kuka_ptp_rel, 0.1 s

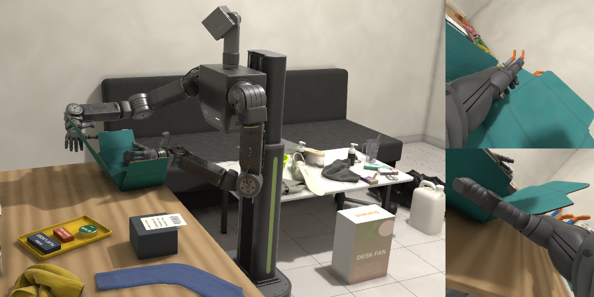R joints 57 29 -43 52 107 -75 -78, 616 -159 832, 6 37 -93, 13 92 37, 81, tips 103 2 27, 23 121 81, 3 128 86, -15 121 82, -32 104 71. L joints -4 8 -34 119 -79 -49 159, 495 85 911, 90 -41 11, -40 -91 -12, 0, tips 54 -81 67, 20 -68 89, 4 -71 93, -11 -66 89, -27 -58 77. Torso joints 641. Base. Camera 923 1803 1499, -41 -86 -31, -91 42 3

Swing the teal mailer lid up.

R: PTP_REL {A1 0.37, A2 2.19, A3 -2.44, A4 3.46, A5 2.50, A6 0.05, A7 0.49}
R: SET_index({index_x 0.0, index_y 3.0, index_z -3.9})
L: PTP_REL {A1 0.02, A2 0.00, A3 0.00, A4 -0.10, A5 -0.06, A6 0.00, A7 0.11}
